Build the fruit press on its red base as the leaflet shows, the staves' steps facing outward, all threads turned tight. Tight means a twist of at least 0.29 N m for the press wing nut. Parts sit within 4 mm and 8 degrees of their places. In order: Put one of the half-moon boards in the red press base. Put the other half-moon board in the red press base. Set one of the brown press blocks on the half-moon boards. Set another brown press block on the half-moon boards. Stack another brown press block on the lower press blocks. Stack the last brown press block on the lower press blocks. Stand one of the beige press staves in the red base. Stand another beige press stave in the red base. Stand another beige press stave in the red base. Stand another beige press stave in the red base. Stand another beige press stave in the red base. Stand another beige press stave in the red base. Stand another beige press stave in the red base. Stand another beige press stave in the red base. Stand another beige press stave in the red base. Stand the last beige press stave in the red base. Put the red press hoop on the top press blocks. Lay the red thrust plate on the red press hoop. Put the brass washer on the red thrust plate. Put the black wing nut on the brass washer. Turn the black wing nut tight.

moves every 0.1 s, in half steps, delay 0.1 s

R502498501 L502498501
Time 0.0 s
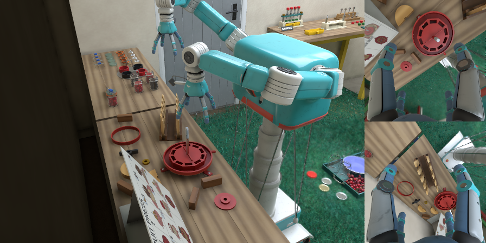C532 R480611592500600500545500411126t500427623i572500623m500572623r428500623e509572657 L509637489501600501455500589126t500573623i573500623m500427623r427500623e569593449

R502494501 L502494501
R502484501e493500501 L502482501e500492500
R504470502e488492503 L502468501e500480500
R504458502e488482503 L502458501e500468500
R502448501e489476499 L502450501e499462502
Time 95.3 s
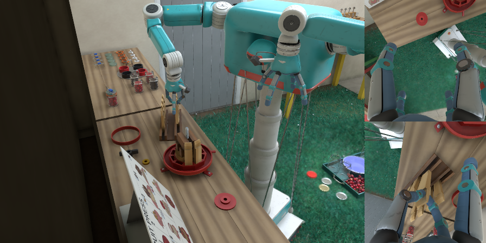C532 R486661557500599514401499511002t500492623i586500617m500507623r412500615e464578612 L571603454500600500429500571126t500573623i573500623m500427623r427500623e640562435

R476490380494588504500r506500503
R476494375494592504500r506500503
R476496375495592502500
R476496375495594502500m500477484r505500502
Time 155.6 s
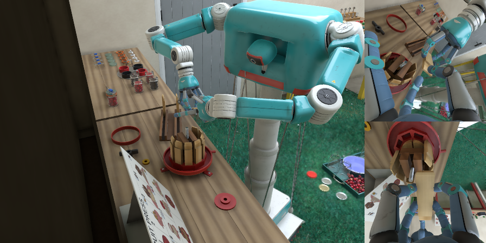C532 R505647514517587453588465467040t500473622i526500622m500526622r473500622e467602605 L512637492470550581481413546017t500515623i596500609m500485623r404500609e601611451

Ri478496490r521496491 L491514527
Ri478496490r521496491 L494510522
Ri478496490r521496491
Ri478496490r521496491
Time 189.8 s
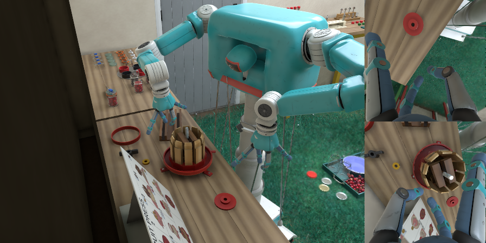C532 R481651497512599509570498428014t500486623i595500610m500514623r404500608e462607563 L560660443500600500486500599015t500514623i593500611m500486623r407500611e618575411

hold
B500500500
hold
hold
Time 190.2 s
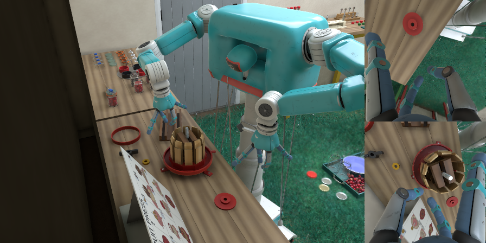C532 R481651497511599509570498428014t500486623i595500610m500514623r404500608e462607563 L561660443500600500486500599015t500514623i593500611m500486623r407500611e618575412

Rt500495502i502500498m500505502
Rt500471506i504500496m500529506r497500497
Rt500442500i507500492m500561499r494500494
Rt500424482i509500490m500578482r492500491
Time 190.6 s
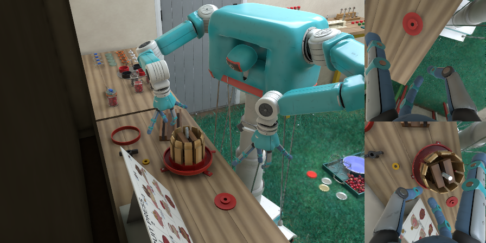C532 R481651497511599509570498428027t500479626i595500609m500520625r403500608e462607563 L561660443500600500486500599015t500514623i593500611m500486623r407500611e618575411

Rt500435471i509500490m500564475r493500492
Rm500542472
Rt500483484
hold
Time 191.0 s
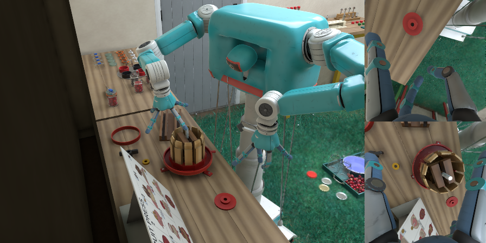C532 R481651497511599509570498428126t500401605i602500603m500596609r397500602e462607563 L561660443500600500486500599015t500514623i593500611m500486623r407500611e618575411

hold
R484508519499498502500t500506505i494500506m500492508r506500506
R466522539497494501500t500511510i490500509m500487511r511500509
R445536560496490503500t500510508i491500508m500489509r510500508
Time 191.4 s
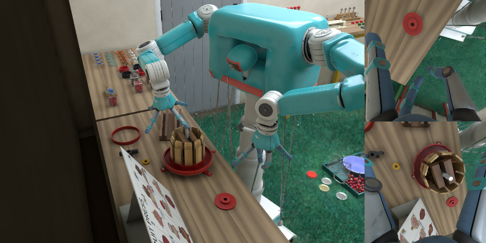C532 R481651497511599509570498429126t500395599i603500601m500604601r397500601e461607564 L561660443500600500486500599015t500514623i593500611m500486623r407500611e618575411

R431544573496488503500t500502500i496500503m500496503r504500503
R426548580495486502500i500500498m500501497r499500498
R425548582494486504500t500496495i507500493m500508492r493500493
R425550582496486505500t500504502i514500486m500515486r486500486
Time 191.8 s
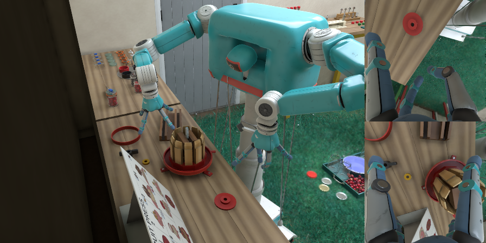C532 R466662513509599506576497435126t500408612i590500614m500590614r410500614e456610581 L561660443500600500486500599015t500514623i593500611m500486623r407500611e618575411

R426550580496488505500t500499499i513500487m500513487r487500487
R423550581496488505500t500504502i501500499m500501499r499500499
R423548581496486505500t500505503i505500495m500501499r495500495
R423550581496486505500i495500503m500493505r505500503
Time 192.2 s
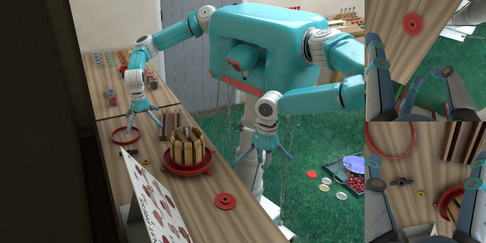C532 R450673531505600503582498443126t500409611i599500606m500600605r401500606e455611600 L561660443500600500486500599015t500514623i593500611m500486623r407500611e618575411

R426548580496486505500i496500502m500495503r504500502
R427548578497488505500i491500505m500492504r509500505
R428546576497488505500t500502502i499500501m500499500r501500501
R445536560496490503500t500511506i487500508m500488508r512500508
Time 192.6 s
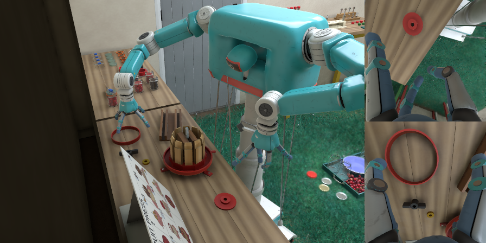C532 R433684549502600501588499452126t500414615i593500610m500592611r408500610e456611613 L561660443500600500486500599015t500514623i593500611m500486623r407500611e618575411

R461524543498492504500t500499500i496500502m500497502r504500502
R481510522499496502500t500498499i496500502m500496503r503500502
Rt500496498i498500502m500497502r503500502
Rt500498498i500500501m500499500r500500501
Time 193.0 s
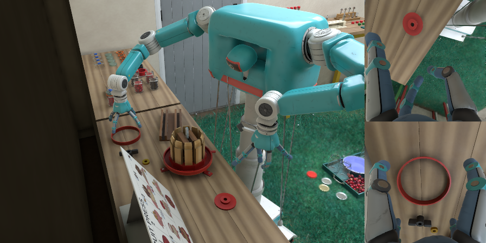C532 R424690558500600500591500458126t500417617i586500614m500586615r414500615e457612617 L561660443500600500486500599015t500514623i593500611m500486623r407500611e618575411

Rt500499499r501500501
R502498501m500501499
hold
Rm500501500
R501500498
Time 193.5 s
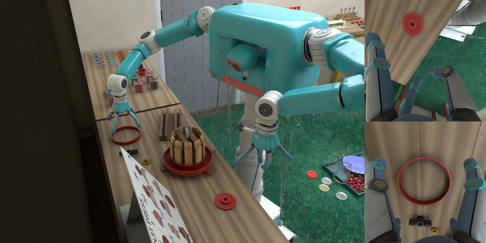C532 R424690558500600500590500457126t500415615i586500615m500585615r414500615e457612617 L561660443500600500486500599015t500514623i593500611m500486623r407500611e618575411

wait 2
R502496501
hold
R502508501
R501528498
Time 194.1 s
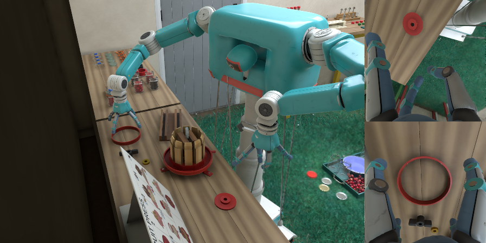C532 R424690558500600500590500457126t500415615i586500615m500586615r414500615e457612617 L561660443500600500486500599015t500514623i593500611m500486623r407500611e618575411

R502546496
R502554496
R501550498
R502536501
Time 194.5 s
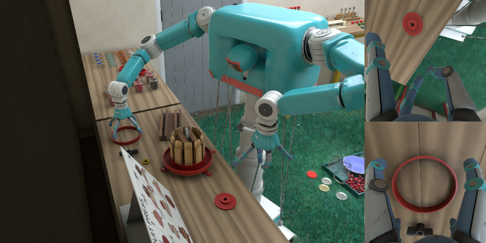C532 R424698557500600500590500457126t500415615i586500615m500586615r414500615e458617613 L561660443500600500486500599015t500514623i593500611m500486623r407500611e618575411

R501520503
hold
R500498500
hold
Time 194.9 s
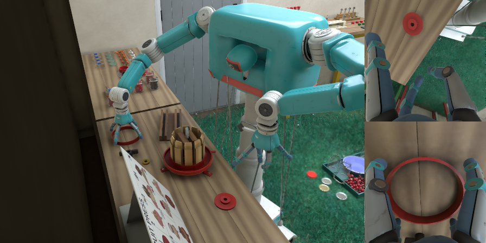C532 R424705558500600500591500458126t500415615i586500615m500586615r414500615e460620611 L561660443500600500486500599015t500514623i593500611m500486623r407500611e618575411

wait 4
R499496502
hold
hold
hold
Rt500508505i490500506m500491505r510500506
Rt500511507i486500508m500488508r514500508
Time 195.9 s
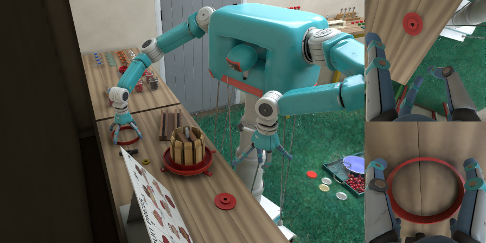C532 R423705557500600500590500457126t500415615i586500615m500586615r414500615e460620611 L561660443500600500486500599015t500514623i593500611m500486623r407500611e618575411

Rt500511507i486500507m500488507r514500507
Rt500509504i487500504m500489505r513500504
Rt500505502i499500501m500498501r501500501
Rt500499499i494500503m500493503r506500503
Rt500502501i488500505m500486505r513500505
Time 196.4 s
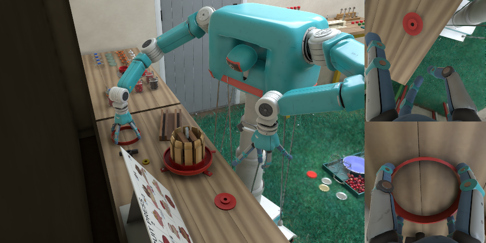C532 R423705557500600500590500457126t500425621i576500621m500578620r423500620e460619611 L561660443500600500486500599015t500514623i593500611m500486623r407500611e618575411

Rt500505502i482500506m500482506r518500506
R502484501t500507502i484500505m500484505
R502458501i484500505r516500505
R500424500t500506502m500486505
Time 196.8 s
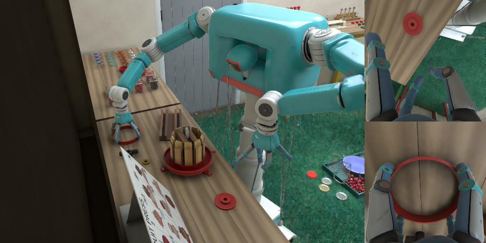C532 R424703558500600500590500457126t500424621i575500621m500576621r424500621e459619612 L561660443500600500486500599015t500514623i593500611m500486623r407500611e618575411

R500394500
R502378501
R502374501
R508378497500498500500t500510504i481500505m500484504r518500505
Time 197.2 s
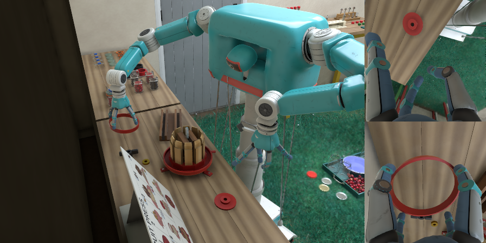C532 R423680557500600500590500457126t500428622i567500624m500567625r432500624e456609618 L561660443500600500486500599015t500514623i593500611m500486623r407500611e618575411

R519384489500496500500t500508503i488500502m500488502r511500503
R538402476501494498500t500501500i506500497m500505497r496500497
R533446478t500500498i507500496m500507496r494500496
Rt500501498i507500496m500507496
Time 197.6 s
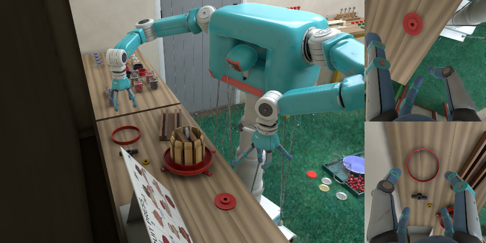C532 R429658553500600500592500460111t500434625i558500626m500559626r441500626e454598621 L561660443500600500486500599015t500514623i593500611m500486623r407500611e618575411

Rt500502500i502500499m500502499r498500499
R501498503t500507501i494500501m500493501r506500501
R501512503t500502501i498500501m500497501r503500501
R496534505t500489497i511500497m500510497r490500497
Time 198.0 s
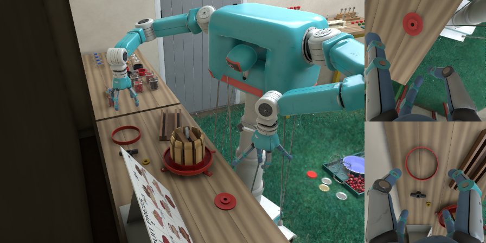C532 R429658553500600500592500460110t500438624i561500624m500561624r439500624e453597621 L561660443500600500486500599015t500514623i593500611m500486623r407500611e618575411

R490564511500502500500t500478492i524500492m500524492r476500492
R487588514t500480492i524500491m500525491r475500491
R486598515m500517493
R486598515499502502500t500494497i508500496
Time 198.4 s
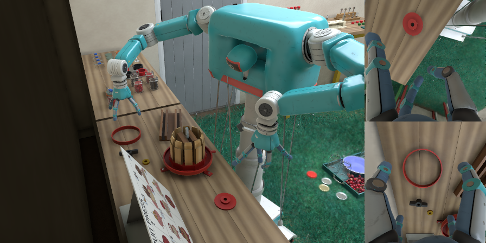C532 R427674555501600500591499459126t500419617i581500618m500581618r419500618e455603620 L561660443500600500486500599015t500514623i593500611m500486623r407500611e618575411

R488580512
R493558510t500498499
R497530505500502500500
R499508502
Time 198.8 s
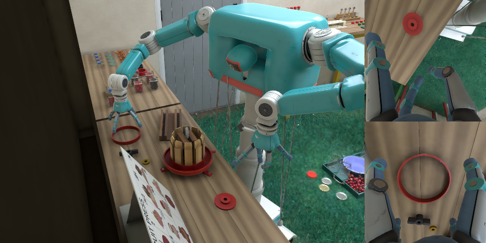C532 R425690558500600500591500458126t500414615i586500615m500586615r414500615e457612617 L561660443500600500486500599015t500514623i593500611m500486623r407500611e618575411

hold
hold
R499518502
R497540501
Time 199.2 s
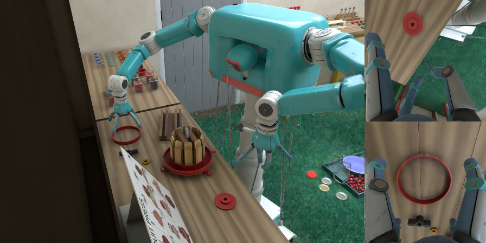C532 R424691558500600500591500458126t500414615i586500615m500586615r414500615e457612617 L561660443500600500486500599015t500514623i593500611m500486623r407500611e618575411

R499554502
R499554502
R502544501
R502530501
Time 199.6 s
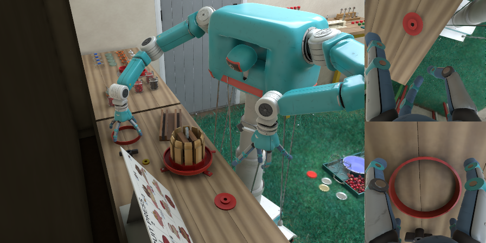C532 R424703558501600500591500458126t500414615i586500615m500586615r414500615e459618613 L561660443500600500486500599015t500514623i593500611m500486623r407500611e618575411

R500514500
hold
hold
hold
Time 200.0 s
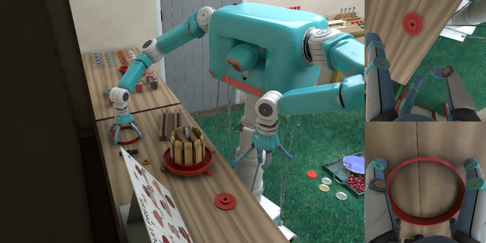C532 R424706558500600500591500458126t500414615i586500615m500586615r414500615e460620611 L561660443500600500486500599015t500514623i593500611m500486623r407500611e618575411

Rt500509506i490500506m500490506r509500506
Rt500512508i486500508m500486508r512500508
Rt500512507r512500507
Rt500511504i488500504m500488504r513500504
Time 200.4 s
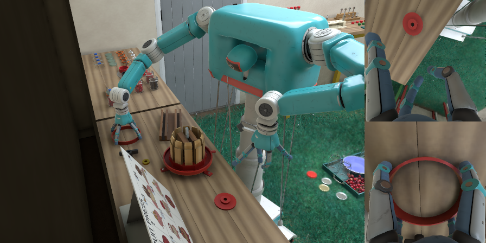C532 R424706558500600500591500458126t500422621i578500620m500578620r421500620e460620611 L561660443500600500486500599015t500514623i593500611m500486623r407500611e618575411

Rt500501500i497500501m500496502r505500502
Rt500504501i489500504m500487504r513500504
R502498501t500510504i481500507m500479507r520500507
Rt500512504i478500507m500477507r522500507
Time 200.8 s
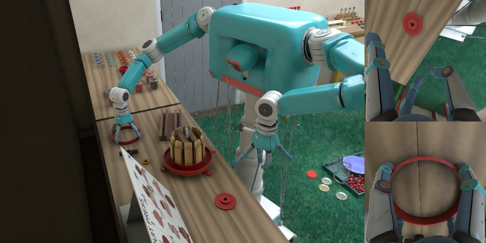C532 R424706558500600500591500458126t500424621i576500621m500577620r423500620e460620611 L561660443500600500486500599015t500514623i593500611m500486623r407500611e618575411

Rm500479507
hold
R502496501
R502490501
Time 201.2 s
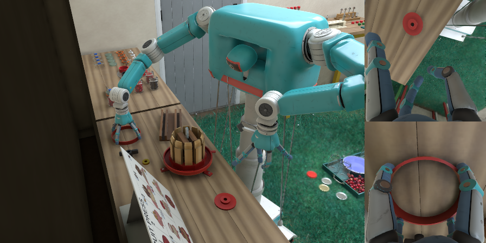C532 R424706558500600500591500458126t500425621i576500621m500576621r424500621e460620611 L561660443500600500486500599015t500514623i593500611m500486623r407500611e618575411

R499474502
R499450502
R500420500
R502392501
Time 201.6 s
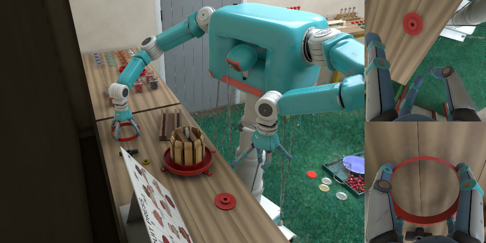C532 R424699558500600500591500458126t500425621i576500621m500576621r424500621e459617614 L561660443500600500486500599015t500514623i593500611m500486623r407500611e618575411

R502378501
R502374501
R508374497500498500500
R519380489500496500500
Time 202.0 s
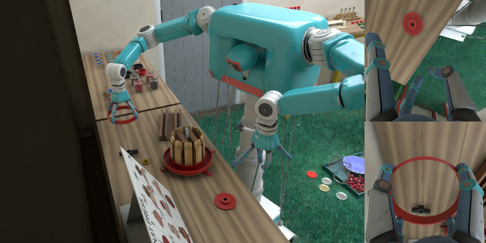C532 R424673558500600500591500458126t500425621i576500621m500576621r424500621e456605620 L561660443500600500486500599015t500514623i593500611m500486623r407500611e618575411

R543400472501494498500
R567428453501490498500
R587456440500486500500
R597480432500484500500
